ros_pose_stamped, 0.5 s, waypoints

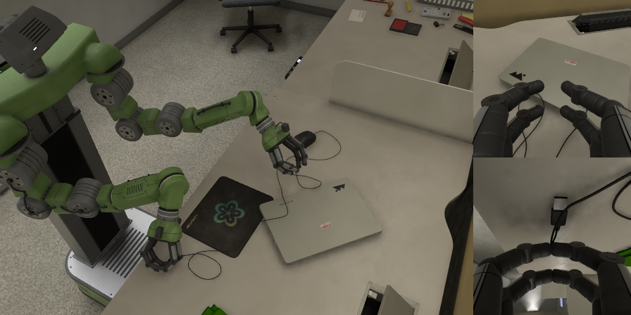R 529 -204 40, 14 -67 -73, 98 21 0, 0, tips 18 -6 132, 18 5 132, -18 5 132, -18 -6 132. L 746 261 120, 79 -23 -58, -28 -96 0, 20, tips 18 18 146, 18 -18 147, -18 -18 146, -18 19 147. Camera 1016 -528 1075, -36 57 -74, 87 48 -5
right_pose: {position: {x: 0.5286, y: -0.2037, z: 0.0404}, orientation: {x: 0.585, y: 0.723, z: -0.232, w: 0.284}}
right_gripper: {position: 0.0000}
right_thumb: {thumb_x: 0.0184, thumb_y: -0.0064, thumb_z: 0.1319}
right_index: {index_x: 0.0184, index_y: 0.0053, index_z: 0.1321}
right_middle: {middle_x: -0.0184, middle_y: 0.0053, middle_z: 0.1321}
right_ring: {ring_x: -0.0184, ring_y: -0.0056, ring_z: 0.1323}
left_pose: {position: {x: 0.7459, y: 0.2608, z: 0.1201}, orientation: {x: 0.879, y: -0.126, z: 0.456, w: 0.064}}
left_gripper: {position: 0.0202}
left_thumb: {thumb_x: 0.0184, thumb_y: 0.0182, thumb_z: 0.1464}
left_index: {index_x: 0.0184, index_y: -0.0180, index_z: 0.1468}
left_middle: {middle_x: -0.0184, middle_y: -0.0184, middle_z: 0.1465}
left_ring: {ring_x: -0.0184, ring_y: 0.0187, ring_z: 0.1470}

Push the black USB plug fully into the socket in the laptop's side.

right_pose: {position: {x: 0.5246, y: -0.2093, z: 0.0301}, orientation: {x: 0.611, y: 0.702, z: -0.241, w: 0.277}}
right_gripper: {position: 0.0004}
right_thumb: {thumb_x: 0.0184, thumb_y: -0.0010, thumb_z: 0.1279}
right_index: {index_x: 0.0184, index_y: -0.0036, index_z: 0.1270}
right_middle: {middle_x: -0.0184, middle_y: -0.0037, middle_z: 0.1271}
right_ring: {ring_x: -0.0184, ring_y: 0.0036, ring_z: 0.1264}
left_pose: {position: {x: 0.7461, y: 0.2610, z: 0.1199}, orientation: {x: 0.878, y: -0.126, z: 0.456, w: 0.064}}
left_gripper: {position: 0.0206}
left_index: {index_x: 0.0184, index_y: -0.0185, index_z: 0.1461}
left_middle: {middle_x: -0.0184, middle_y: -0.0185, middle_z: 0.1461}
left_ring: {ring_x: -0.0184, ring_y: 0.0190, ring_z: 0.1470}
